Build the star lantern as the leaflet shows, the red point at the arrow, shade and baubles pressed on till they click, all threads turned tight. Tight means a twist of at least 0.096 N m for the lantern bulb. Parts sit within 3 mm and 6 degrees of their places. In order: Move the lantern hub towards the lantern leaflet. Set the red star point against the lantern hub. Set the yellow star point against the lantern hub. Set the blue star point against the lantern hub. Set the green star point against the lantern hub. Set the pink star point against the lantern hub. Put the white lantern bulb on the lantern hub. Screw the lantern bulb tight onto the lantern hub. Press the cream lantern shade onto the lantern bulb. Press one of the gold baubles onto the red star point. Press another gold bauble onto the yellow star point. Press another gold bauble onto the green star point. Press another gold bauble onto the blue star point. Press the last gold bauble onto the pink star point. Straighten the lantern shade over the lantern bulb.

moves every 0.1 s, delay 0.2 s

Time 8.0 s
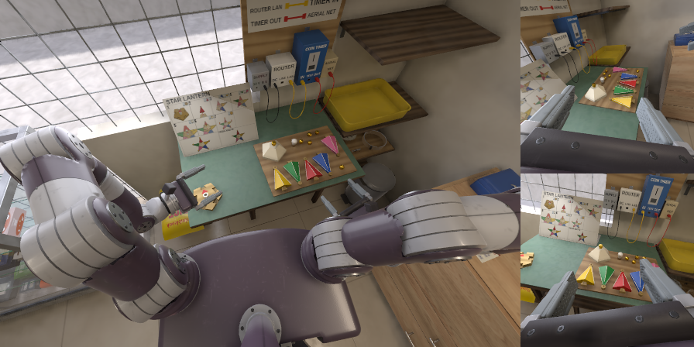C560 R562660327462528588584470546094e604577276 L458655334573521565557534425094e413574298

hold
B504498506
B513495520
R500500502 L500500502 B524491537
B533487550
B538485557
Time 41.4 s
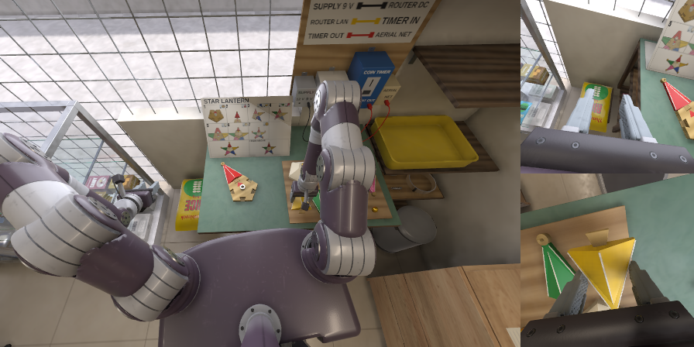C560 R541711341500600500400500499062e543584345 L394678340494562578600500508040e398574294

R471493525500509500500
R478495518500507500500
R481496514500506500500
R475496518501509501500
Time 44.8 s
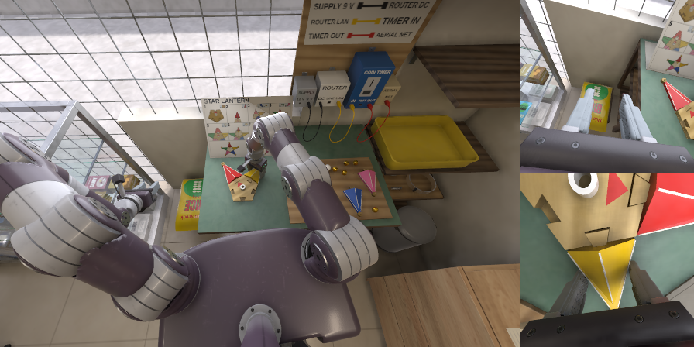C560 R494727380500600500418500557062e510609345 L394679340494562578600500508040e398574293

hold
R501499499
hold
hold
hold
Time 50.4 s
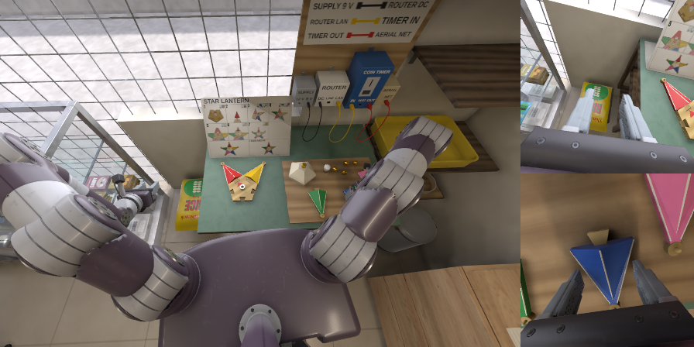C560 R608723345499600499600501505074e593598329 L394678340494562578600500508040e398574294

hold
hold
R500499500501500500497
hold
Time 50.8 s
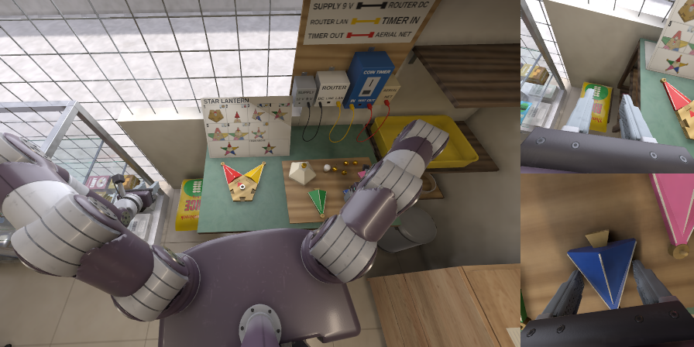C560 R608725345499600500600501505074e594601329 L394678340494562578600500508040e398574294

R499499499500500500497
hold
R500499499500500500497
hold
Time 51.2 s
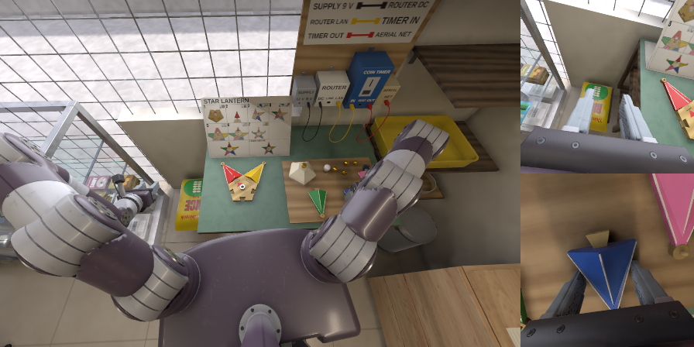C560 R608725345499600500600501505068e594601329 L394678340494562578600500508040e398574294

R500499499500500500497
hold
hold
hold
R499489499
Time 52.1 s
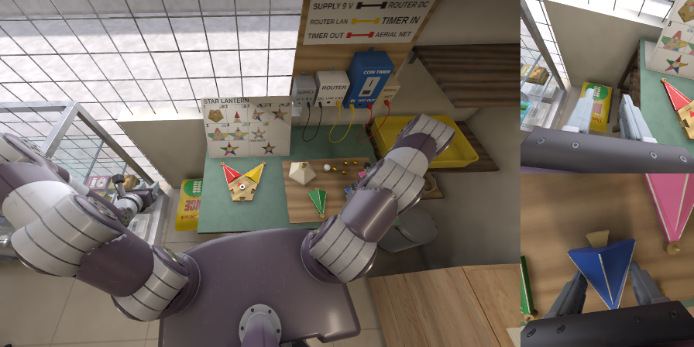C560 R607720345500600500600500506064e593596329 L394678340494562578600500508040e398574294

R450487502500486500500
R444491503500484500500
R442491503499483501500
R442492504499481501500
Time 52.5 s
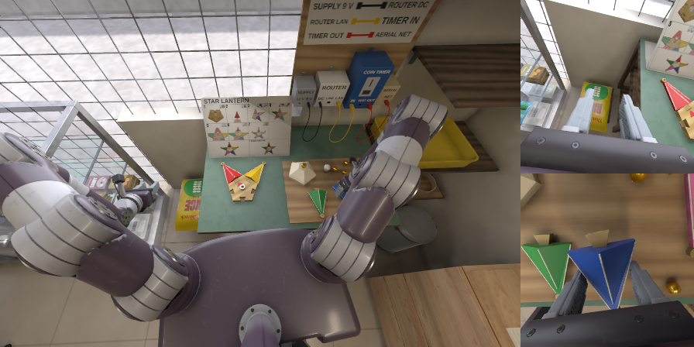C560 R589712347500600500597499523064e583586332 L394678340493562578600500508040e398574294

R442493504500480500500
R442493504500480500500
R443494504499479500500
R443495504500479500500
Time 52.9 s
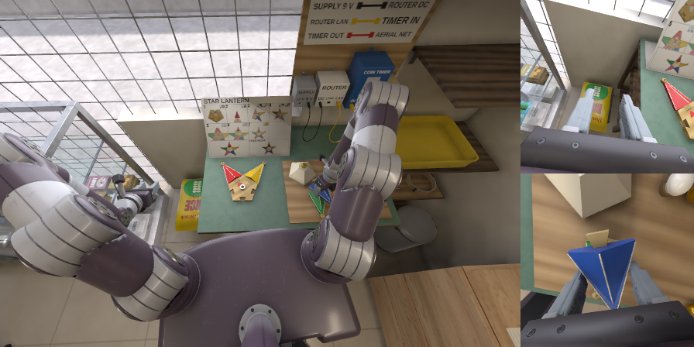C560 R564708348500600500587500550064e564581339 L394678340493562578600500508040e398574294

R442495504500479500500
R442496503499478500500
R445497504500479501500
R461497504500486500500
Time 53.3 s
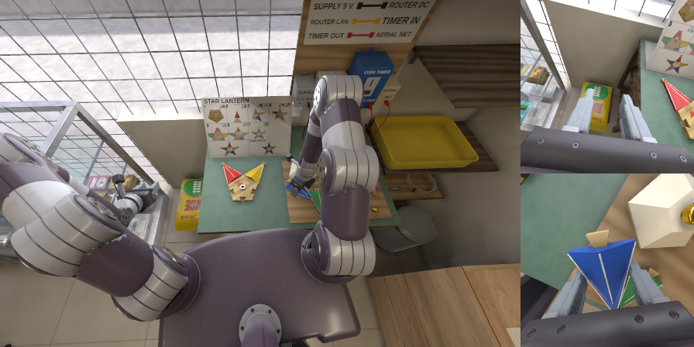C560 R538707349501600500566499575064e541579342 L394678340493562578600500508040e398574294

R479497504500493500500
R486498504500495500500
R487499502500495500500
R487499501500495500500
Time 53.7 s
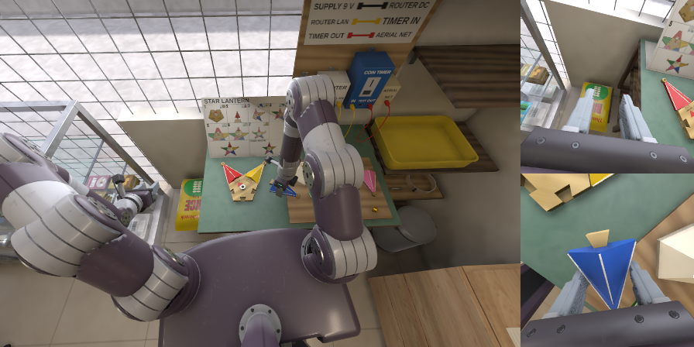C560 R523706350500600500551500586064e526579341 L394679340494562578600500508040e398574294

R487498501500495500500
R488498501500496500500
R488499500500496500500
R484502500501494500500
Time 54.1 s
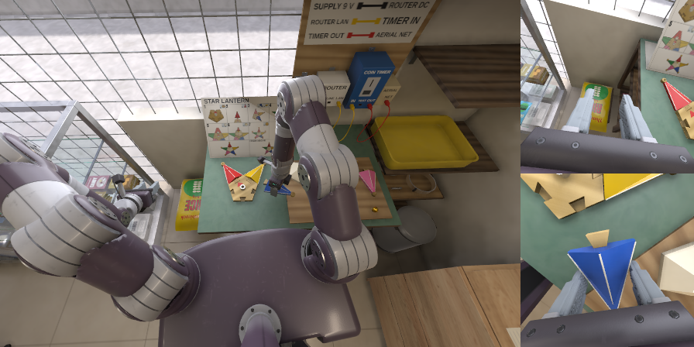C560 R517706350500600500544500590064e521579340 L394679340494562578600500508040e398574294

R476506501501491500500
R475511500500492500500
R482517500500494500500
R490521500500496500500
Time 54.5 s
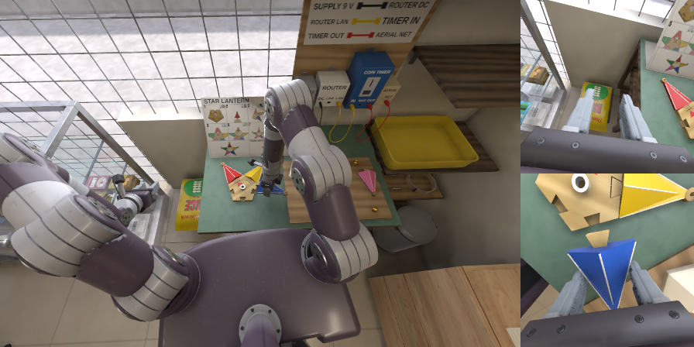C560 R508708351500600500534500594064e514581338 L394678340494562578600500508040e398574294

R496523500
R499521499
R500518499
R501512499
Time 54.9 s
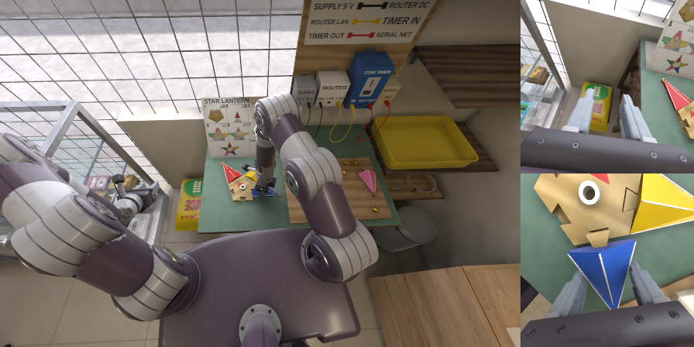C560 R504718351501600499530500595064e509590340 L394679340494562578600500508040e398574294

Re498505505
R501500499
hold
hold
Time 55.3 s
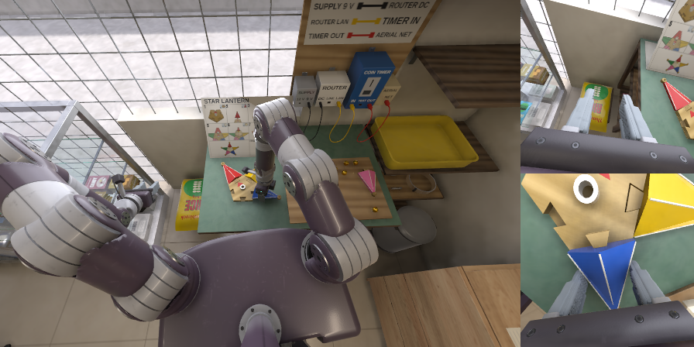C560 R504722351501600500530500595064e508595341 L394679340494562578600500508040e398574294

R502499499501499500500
R503501499501498500500
R503502498
R502503499
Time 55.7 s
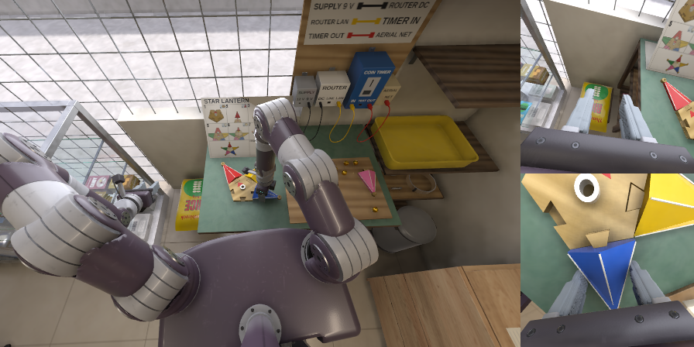C560 R504723351500600500529500596064e508595341 L394679340494562578600500508040e398574294

R501504499
R501504499
R501503499
R501503499
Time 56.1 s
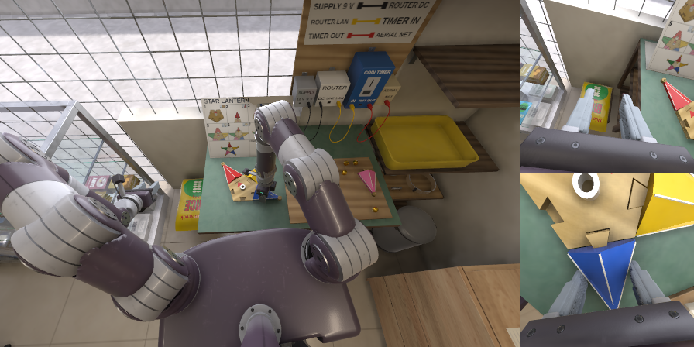C560 R504725350500600500528500596064e509597341 L394679340494562578600500508040e398574294

R501503499
R501503499
R501503500
R501504499
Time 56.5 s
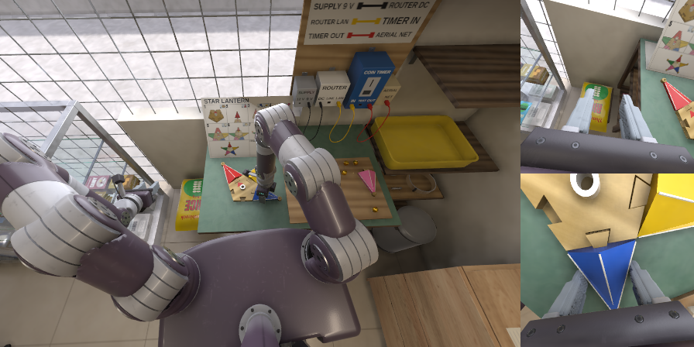C560 R504726351500600500528500596064e509599341 L394679340494562578600500508040e398574294

R501503499
hold
R501499499
R501499499500500500497
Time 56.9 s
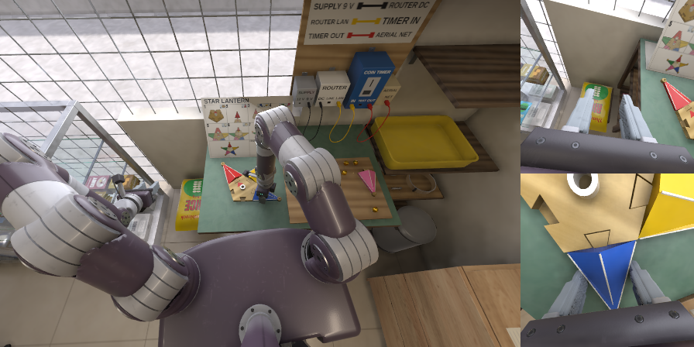C560 R504728351500600501528499596064e509600341 L394679340494562578600500508040e398574294

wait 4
R501499499500500500516
hold
hold
hold
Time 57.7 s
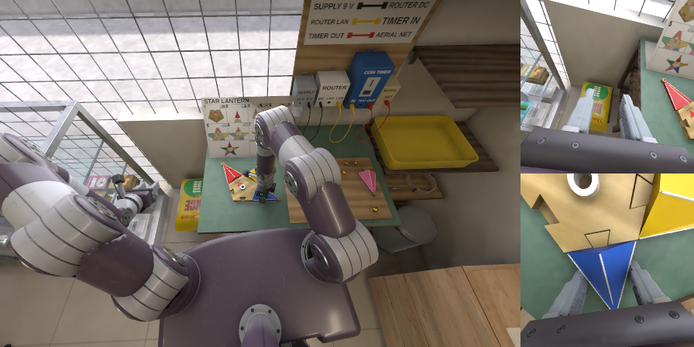C560 R504728351501600500528499596078e509600340 L394679340494562578600500508040e398574294

hold
R501493499
R502484499
R508478498500503500500
R517477497500508500500
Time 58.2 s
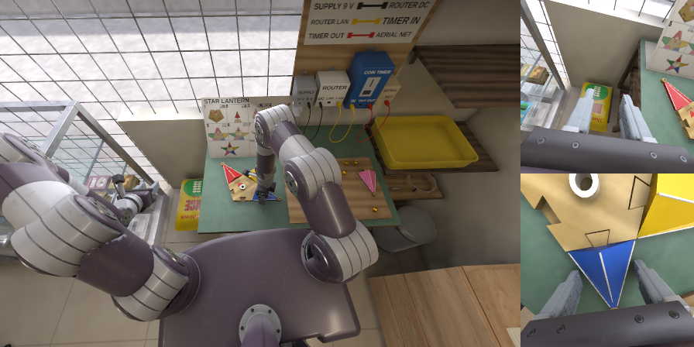C560 R504725351501600500528499596079e509599340 L394679340494562578600500508040e398574294

R531481496500515500500
R544486495499522500500e537487498
R552490497500527500500
R555491501500530500500
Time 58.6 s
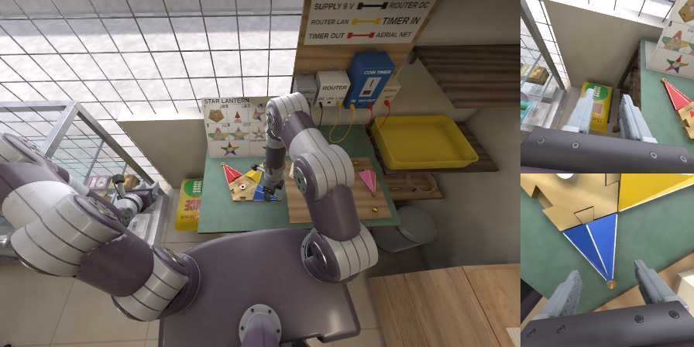C560 R514716350500600500544500590079e516590340 L394678340494562578600500508040e399573294

R556492502499531500500
R557495501499532500500
R557497497500532500500
R556498492500531500500
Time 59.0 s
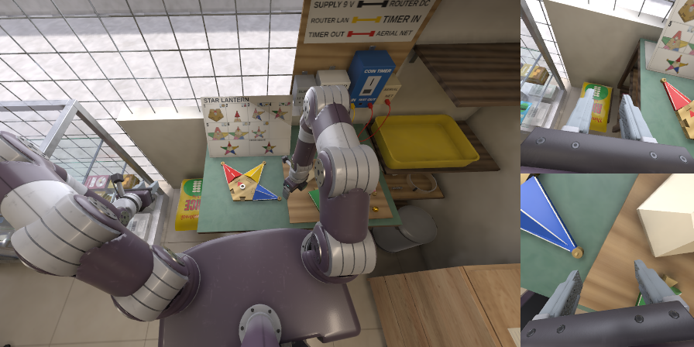C560 R538712349500600500579500561079e536585341 L394677340494562578600500508040e398572294

R549500488500528500500e542502484
R540501486500524500500e534503482
R527504488500517500500
R516508493501510500500
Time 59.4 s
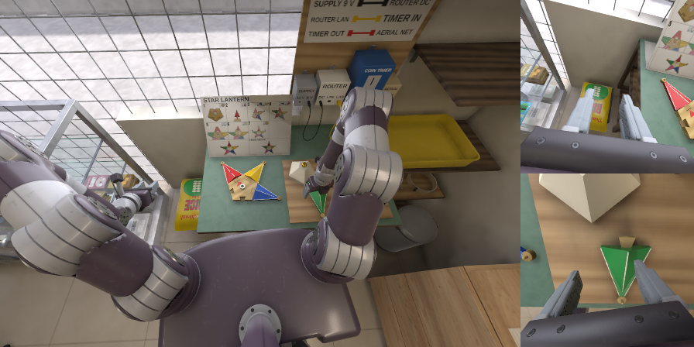C560 R560711345500600500598500520079e556583338 L394676340494562578600500508040e398571294

R507508497
R502503498500501500500
R500500499
hold
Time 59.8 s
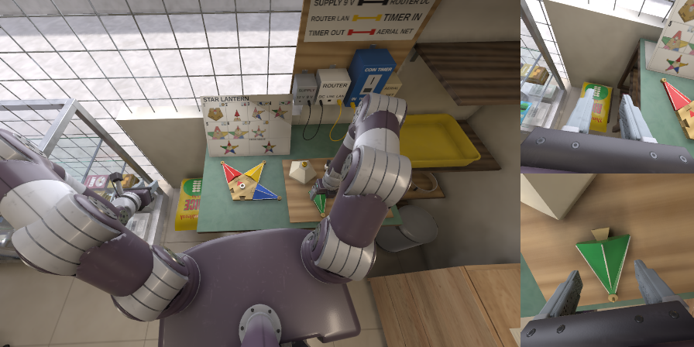C560 R567713343500600500600500507079e564586335 L394676340494562578600500508040e398571294

R500500499500500500497
R500504500500501500500
R499511500
R499515500501501500500
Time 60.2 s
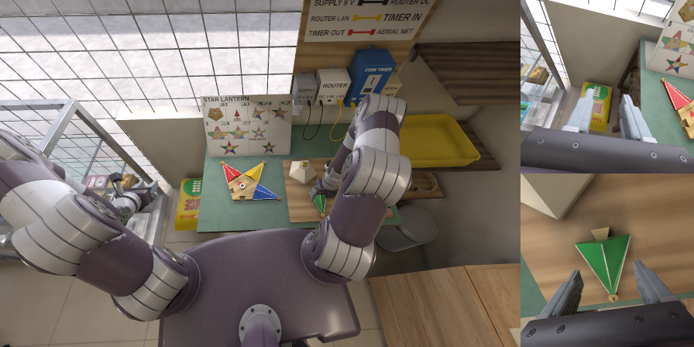C560 R567714343500600500600500507076e564586335 L394676340494562578600500508040e398571294

R500515500
R500512499
R500509499500500500497
R500505499
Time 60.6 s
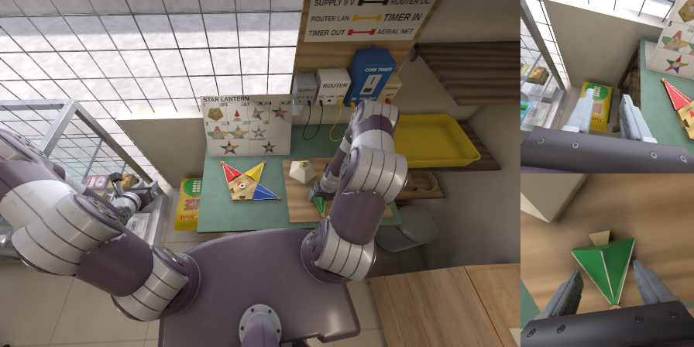C560 R566720343500600500600500505076e564592337 L394676340494562578600500508040e398571294

hold
hold
R501500499500500500497
hold
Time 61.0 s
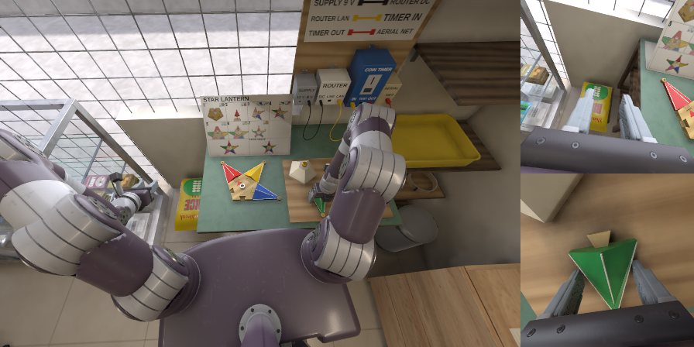C560 R566723343500600500600500505073e564595338 L394676340494562578600500508040e398571294

R500499500500500500497
hold
R500499499500500500497
hold
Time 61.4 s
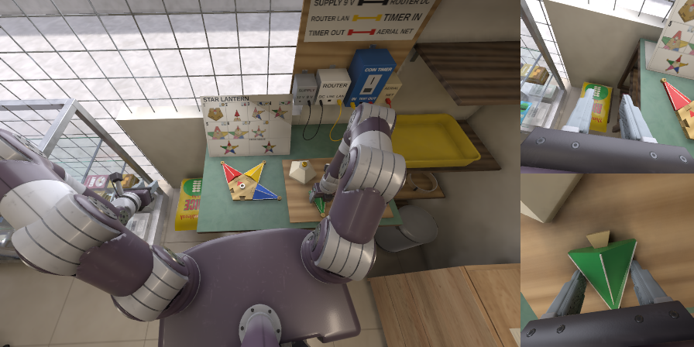C560 R566723343500600500600500505067e564595338 L394676340494562578600500508040e398571294

R500499499501500500497
hold
R501500499500500500500
hold
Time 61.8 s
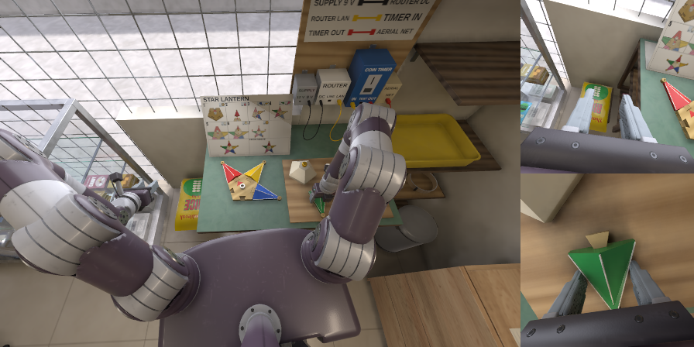C560 R566723343500600500600500505064e564595338 L394676340494562578600500508040e398571294

R500499500
hold
hold
R500489499
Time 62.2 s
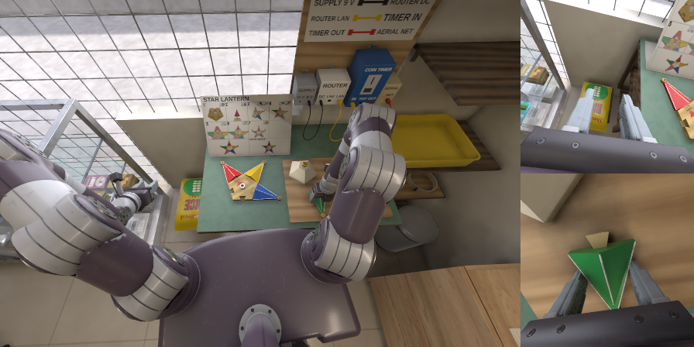C560 R566723343500600500600500505064e565595338 L394676340494562578600500508040e398571294

R500476499
R500462498
R499453498
R493453503500498500500
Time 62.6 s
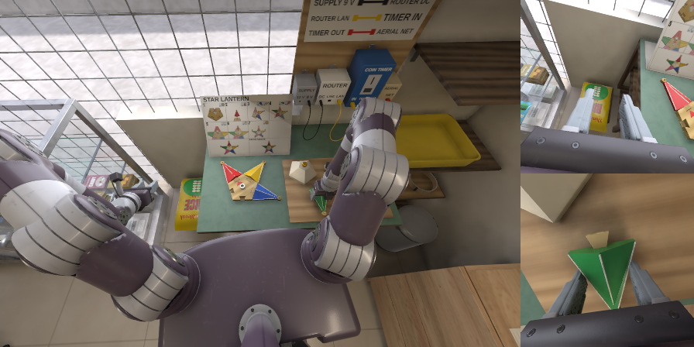C560 R566715343500600500600500505064e564590336 L394676340494562578600500508040e398571294

R485460510499494500500
R473477520499490500500
R462491529499485500500
R455500532499480501500
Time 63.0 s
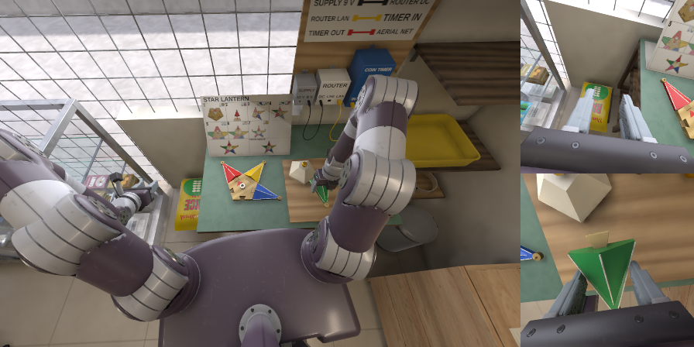C560 R562697347501600501599499512064e558572330 L394676340494562578600500508040e398571294

R451504531500476501500
R449504526500467501500
R450504517500458501500
R455504508501454501500
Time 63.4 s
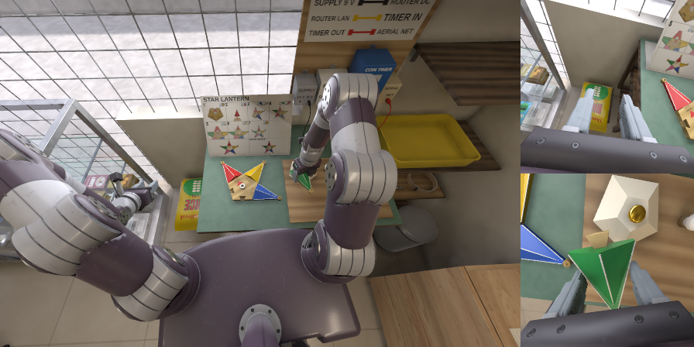C560 R541697360501600500590499544064e543573334 L394676340494562578600500508040e398571294

R462504499500453501500
R465504496500452501500
R466504495500452501500
R467505495500452501500
